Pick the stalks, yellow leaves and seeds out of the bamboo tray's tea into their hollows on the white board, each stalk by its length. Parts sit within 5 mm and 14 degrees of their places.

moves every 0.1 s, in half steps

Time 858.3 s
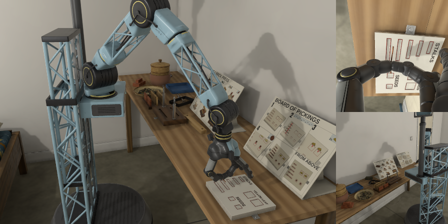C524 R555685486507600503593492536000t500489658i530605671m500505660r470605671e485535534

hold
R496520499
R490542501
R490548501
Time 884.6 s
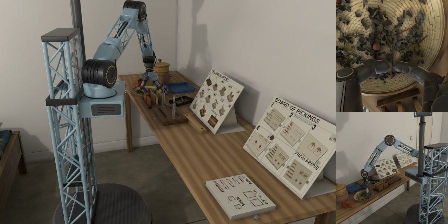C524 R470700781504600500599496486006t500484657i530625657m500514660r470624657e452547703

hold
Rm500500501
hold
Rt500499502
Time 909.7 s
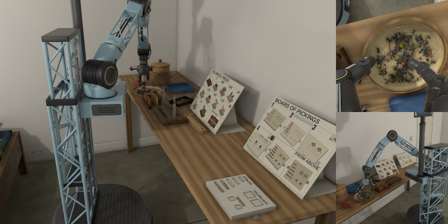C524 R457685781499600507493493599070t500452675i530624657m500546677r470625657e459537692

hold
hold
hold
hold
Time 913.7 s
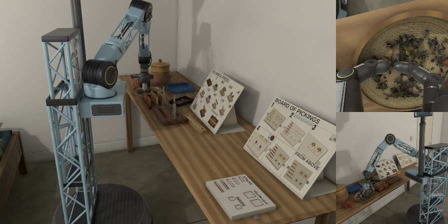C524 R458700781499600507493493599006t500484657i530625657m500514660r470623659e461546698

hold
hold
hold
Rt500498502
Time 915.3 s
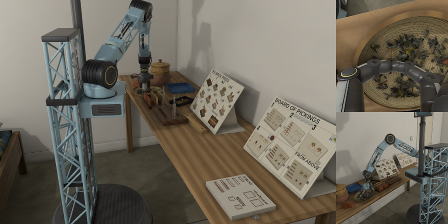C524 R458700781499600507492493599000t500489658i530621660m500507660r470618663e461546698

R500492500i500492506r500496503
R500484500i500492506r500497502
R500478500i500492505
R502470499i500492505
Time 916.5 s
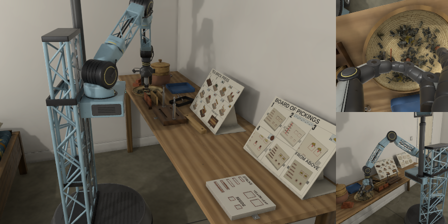C524 R461689779499600507493493599000t500489658i530600673m500506661r470611668e462539692

hold
hold
hold
hold
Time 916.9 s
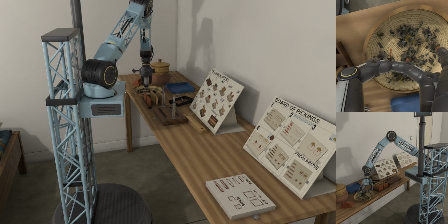C524 R461689779499600507493493599000t500489658i530600673m500506661r470611668e462539692

hold
hold
hold
hold
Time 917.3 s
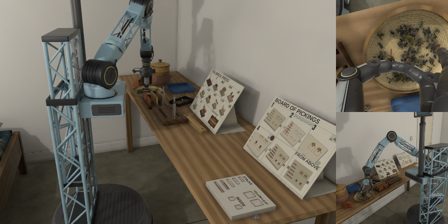C524 R461689779499600507493493599000t500489658i530600673m500506661r470611668e462539692

hold
hold
hold
hold
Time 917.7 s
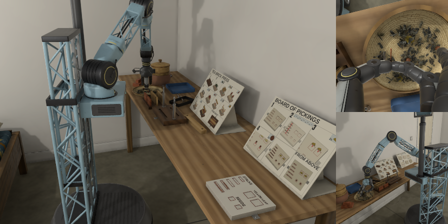C524 R461689779499600507493493599000t500489658i530600673m500506661r470611668e462539692

hold
hold
hold
hold
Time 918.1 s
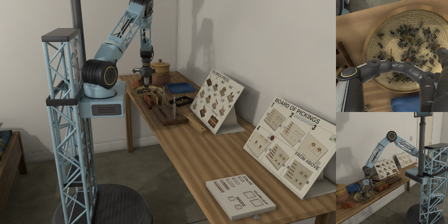C524 R461689779499600507493493599000t500489658i530600673m500506661r470611668e462539692

hold
hold
hold
hold
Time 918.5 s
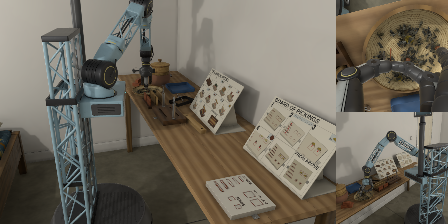C524 R461689779499600507493493599000t500489658i530600673m500506661r470611668e462539692

hold
hold
hold
hold
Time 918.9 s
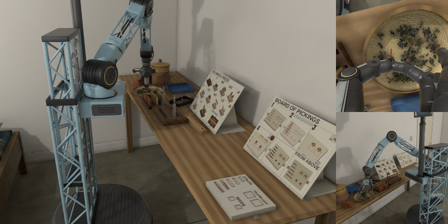C524 R461689779499600507493493599000t500489658i530600673m500506661r470611668e462539692

hold
hold
hold
hold
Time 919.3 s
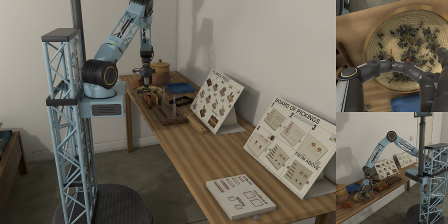C524 R461689779499600507493493599000t500489658i530600673m500506661r470611668e462539692

hold
hold
hold
hold
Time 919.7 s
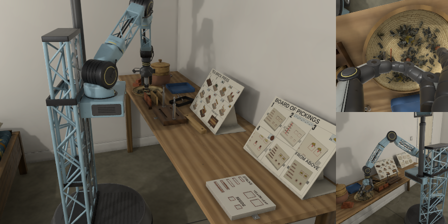C524 R461689779499600507493493599000t500489658i530600673m500506661r470611668e462539692

hold
hold
hold
hold
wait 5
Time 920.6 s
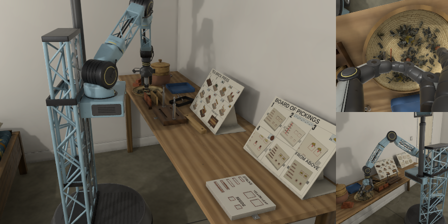C524 R461689779499600507493493599000t500489658i530600673m500506661r470611668e462539692

hold
hold
hold
hold
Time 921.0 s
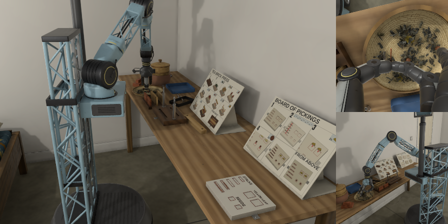C524 R461689779499600507493493599000t500489658i530600673m500506661r470611668e462539692

hold
hold
hold
hold
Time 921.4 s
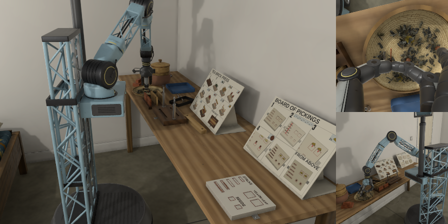C524 R461689779499600507493493599000t500489658i530600673m500506661r470611668e462539692

hold
hold
hold
hold
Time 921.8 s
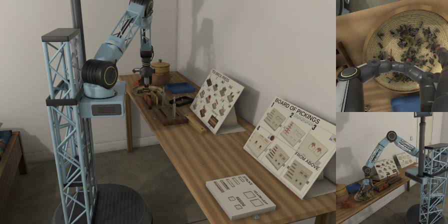C524 R461689779499600507493493599000t500489658i530600673m500506661r470611668e462539692

hold
hold
hold
hold
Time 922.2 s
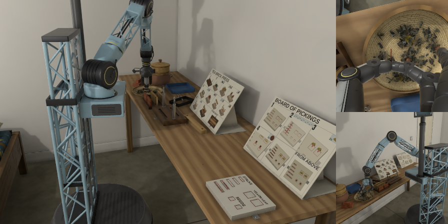C524 R461689779499600507493493599000t500489658i530600673m500506661r470611668e462539692

hold
hold
hold
hold
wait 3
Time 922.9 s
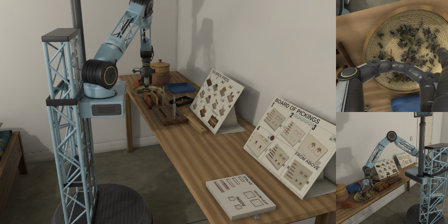C524 R461689779499600507493493599000t500489658i530600673m500506661r470611668e462539692

hold
hold
hold
hold
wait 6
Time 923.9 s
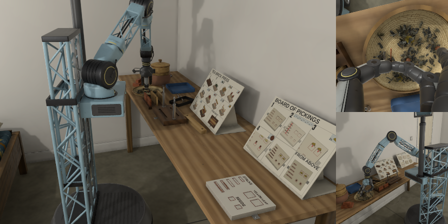C524 R461689779499600507493493599000t500489658i530600673m500506661r470611668e462539692

hold
hold
hold
R496492501500480500500
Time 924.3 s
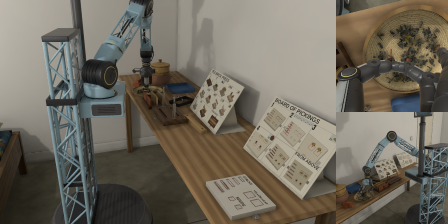C524 R461689779499600507492493599000t500489658i530600673m500506661r470611668e462539692

R490484501500458500500
R488484501500440500500
R484492502500432500500
R486498502500430500500
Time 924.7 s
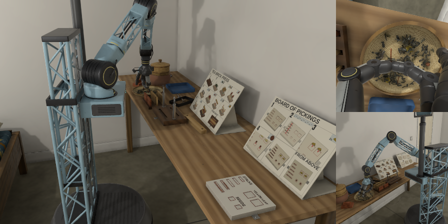C524 R458686780496600506450493586000t500489658i530600673m500506661r470611668e468540690

R486500502500428500500
R486500502500428500500
R487502504501430502500
R486508502501430502500
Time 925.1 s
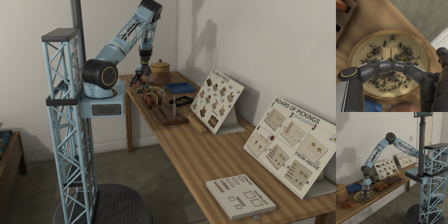C524 R455687780494600503414493550000t500489658i530600673m500506661r470611668e475544690

R490514501500432500500
R492524500500448500500
R494532502500468500500
R498538501500486500500
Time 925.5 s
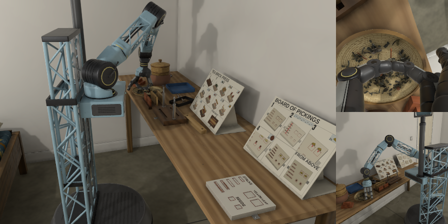C524 R454692780493600500402493519000t500489658i530600673m500506661r470611668e480551691

R498536501
R499530498
R499522498
R500514500
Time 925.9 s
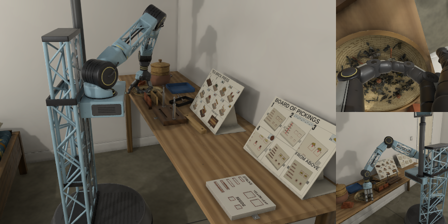C524 R454698780493600500402494519000t500489658i530600673m500506661r470611668e480555694

R500510500
R500508500
R499506498
hold
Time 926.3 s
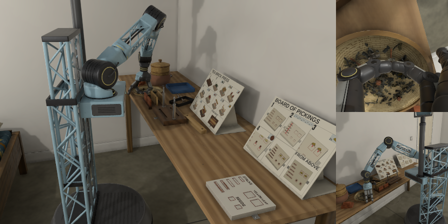C524 R454700780494600500402494519000t500489658i530600673m500506661r470611668e480556695

hold
hold
hold
hold
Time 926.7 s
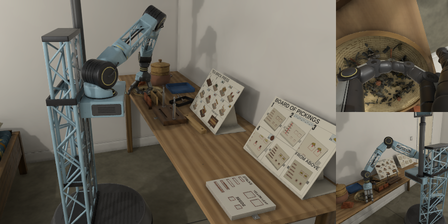C524 R454700780494600500402494519000t500489658i530600673m500506661r470611668e480556695

hold
hold
Rm500495497
Rt500501499m500498499
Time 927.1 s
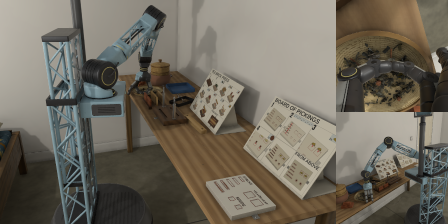C524 R454700780494600500402494519000t500489658i530600673m500506661r470611668e480556695

Rt500499500m500501500
hold
Rt500499500
Rt500498500m500502500
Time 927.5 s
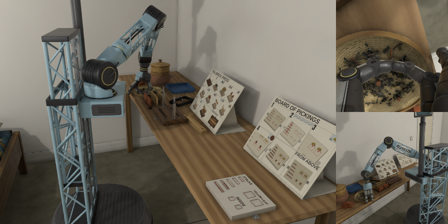C524 R454700780494600500402494519000t500488658i530600673m500507661r470611668e480556695

Rt500497500i500506497m500505500r500503498
Rt500494500i500513492m500508500r500508494
Rt500494500i500515491r500508494
Rt500496500i500513491r500506495
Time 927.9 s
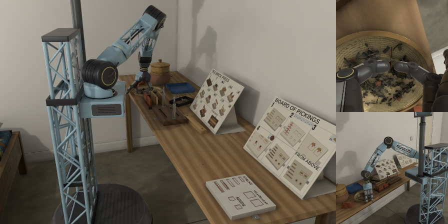C524 R454700780494600500402494519008t500483658i530614665m500515661r470618663e480556695

Ri500510493r500505495
Ri500508493m500501499r500505496
Ri500506495
Rr500504497
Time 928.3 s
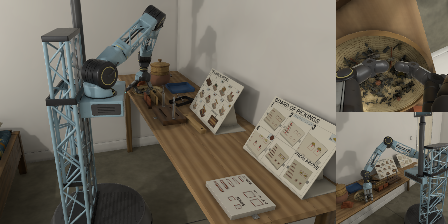C524 R454700780494600500402494519010t500482658i530623658m500516660r470621661e480556695

Rr500505496
hold
hold
Rr500502498
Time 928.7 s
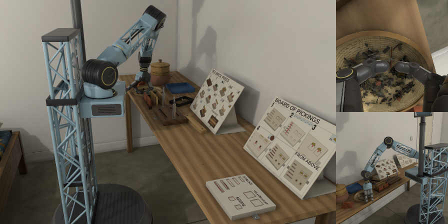C524 R454700780494600500402494519011t500482658i530625657m500516660r470623659e480556695

hold
hold
Rr500503497
hold
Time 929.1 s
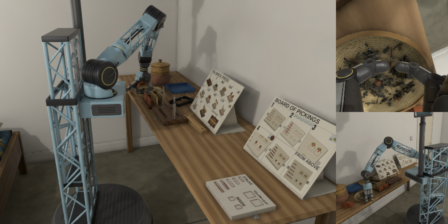C524 R454700780494600500402494519011t500482658i530625657m500516660r470622659e480556695

hold
hold
hold
hold
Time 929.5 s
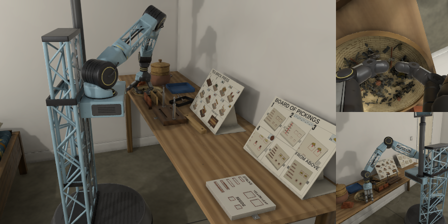C524 R454700780494600500402494519011t500482658i530625657m500516660r470622659e480556695

R502482499
R502462499500498500500
R499446498502496499500
R498444494501496498500
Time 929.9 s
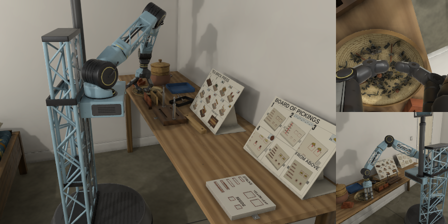C524 R454692780494600501402494517011t500482658i530625657m500516660r470622659e480552692

R499454488499496496500
R500468485499494496500
R499486488
hold
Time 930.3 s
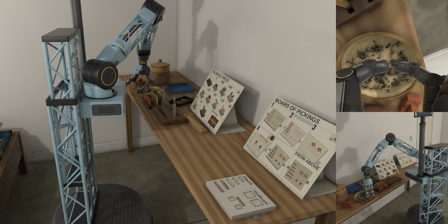C524 R454686778496600501401496514011t500482658i530625657m500516660r470622659e478546689

hold
R500500500
hold
hold
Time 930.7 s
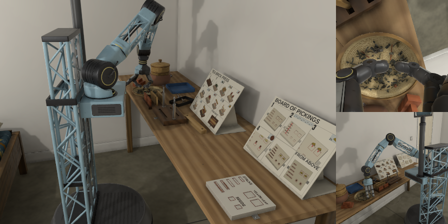C524 R454686778496600501401496514011t500482658i530625657m500516660r470622659e478546689

hold
hold
hold
hold
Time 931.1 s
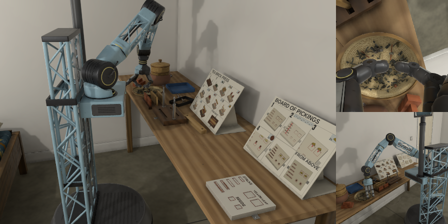C524 R454686778496600501401496514011t500482658i530625657m500516660r470622659e478546689

hold
hold
hold
R498520494500504500500t500502500m500499501r500503498
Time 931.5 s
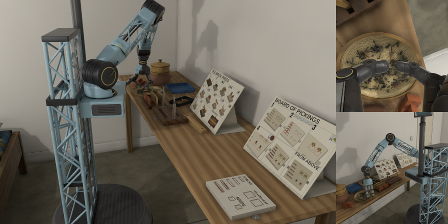C524 R454686778496600501401496515011t500482658i530625657m500516660r470622659e478546689

R497540488500508500500t500502499i500499501m500498499r500502498
R496550487498508501500t500503498i500494505m500495498r500498502
R498544492500504500500t500501500i500501500m500499500r500501499
R501534496t500502499i500498502m500497499r500498502
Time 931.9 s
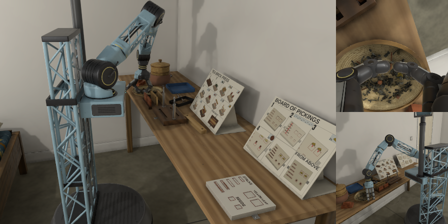C524 R453696776496600500402496519006t500484657i530623659m500513659r470623659e478550692

R501524498t500500501i500503497m500501501r500502498
R500514500
R499512498i500502498m500502501
R500510500r500503497
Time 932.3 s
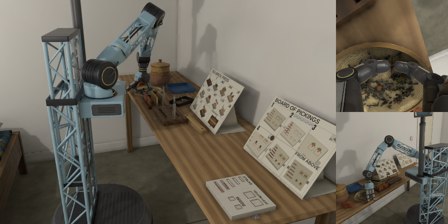C524 R453700776496600500402496519006t500484658i530624657m500514660r470622660e478552693

R500508500
Rr500504496
hold
hold
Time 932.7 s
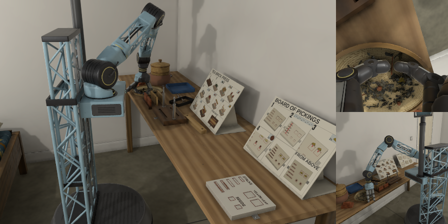C524 R453700776496600500402496519007t500484658i530625657m500514660r470622659e478553694

Rr500504496
hold
hold
hold
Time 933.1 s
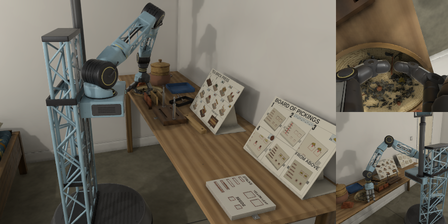C524 R453700776496600500402496519007t500484658i530625657m500514660r470622659e478553694

hold
Rt500499500
hold
hold
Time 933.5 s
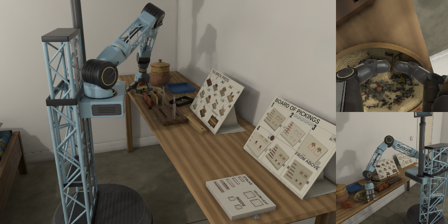C524 R453700776496600500402496519007t500484657i530625657m500514660r470622659e478553694

Rt500499501
Rt500500501m500499500r500503497
Rt500504500m500495500
hold
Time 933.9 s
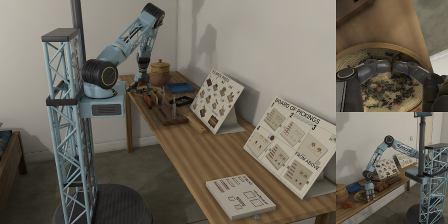C524 R453700776496600500402496519003t500485657i530625657m500511660r470621660e478553694

Rt500504500m500495500
Rt500504501m500495500
Rm500495500
Rt500504501m500495500
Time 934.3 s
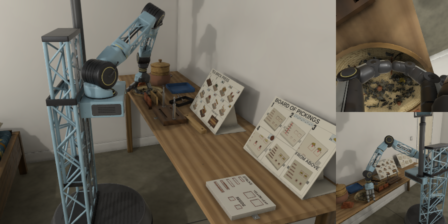C524 R453700776496600500402496519000t500488658i530625657m500508661r470621660e478553694

Rt500504500m500494499
Rt500505500
Rt500505499
Rt500506499
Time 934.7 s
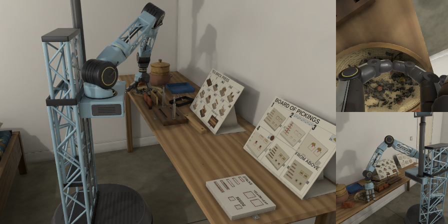C524 R453700776496600501402496519000t500490659i530625657m500508662r470621660e478552693

R498498499t500502498i500499501m500495497r500503497
R498492499t500504497i500495504m500492495r500500499
R499484498i500493506m500491495r500496503
R502476499i500492506r500495504
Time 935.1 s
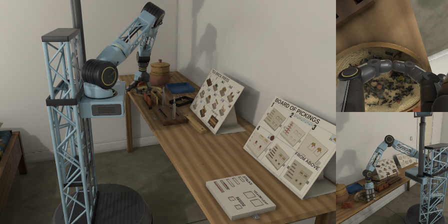C524 R453698776496600500402496519000t500490659i530619661m500508662r470615665e478551693

R502466499i500492506r500496503
R499458498i500492506
R503460489i500492505r500499500
R509470481i500492505
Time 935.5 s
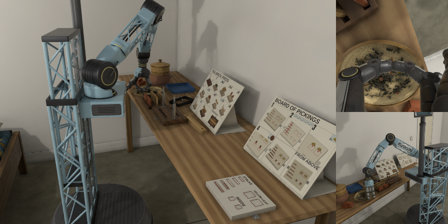C524 R454690774496600501402496519000t500490659i530609668m500508662r470608670e478547689

R508484485i500492505
R502494493r500504497
Ri500494503
Ri500496502
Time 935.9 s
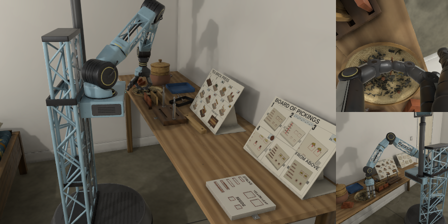C524 R454689773496600501402496519000t500490659i530601673m500508662r470605672e478545687

hold
hold
hold
hold
